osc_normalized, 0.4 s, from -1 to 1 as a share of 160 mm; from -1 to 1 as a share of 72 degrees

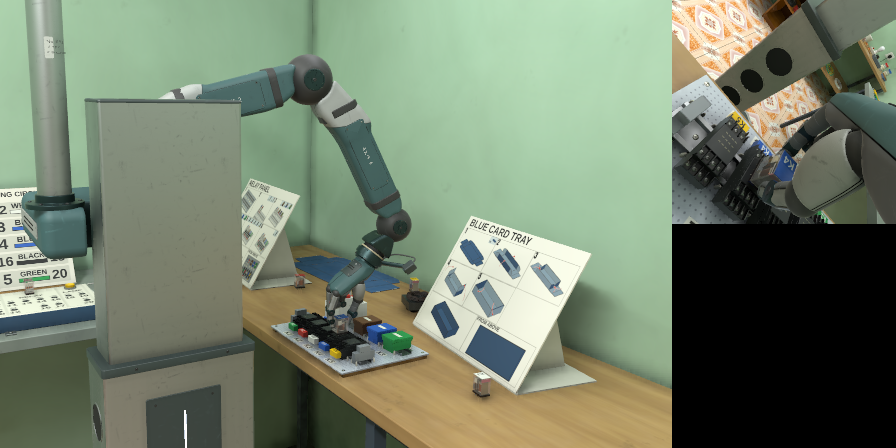R -38 -390 75, 20 1 -98, -2 100 0, 11, tips 15 29 124, 15 66 125, 6 45 63. Base. Camera -1225 361 556, 84 -52 -19, -52 -85 2

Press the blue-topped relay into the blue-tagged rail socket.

[-0.014, 0.001, 0.002, 0.001, -0.001, -0.007, 1.00, 0.000, 0.000, 0.000, 0.000, 0.000, 0.000, 0.000, 0.000, 0.000, 0.000, 0.000, 0.000]
